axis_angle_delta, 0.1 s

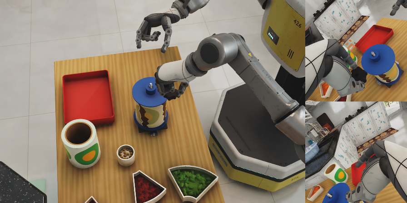R 611 -92 936, 57 70 -42, 77 -64 -3, 42, tips 12 9 134, 16 88 136, 6 47 80, -11 43 71. L 642 104 938, 1 -1 -100, -84 55 -1, 15, tips 15 -27 134, 16 -69 135, 7 -48 67, -11 -47 60. Base. Camera 982 701 1805, -26 -54 -80, -90 43 0

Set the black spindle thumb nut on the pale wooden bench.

right position: 1.4 3.4 -0.3; rotation: -0.75 0.42 0.51 8.8; gripper: 3.5; thumb: 0.1 0.4 0.0; index: 0.0 -0.4 0.0; middle: 0.0 0.0 0.0; ring: 0.0 0.0 0.0
left position: -0.8 3.2 -2.4; rotation: 0.02 0.06 1.00 9.0; gripper: 0.1; thumb: 0.4 -3.5 -1.3; index: 0.6 3.4 -1.5; middle: 0.0 0.0 0.0; ring: 0.0 0.0 -0.1
base: 0.0 0.0 0.0
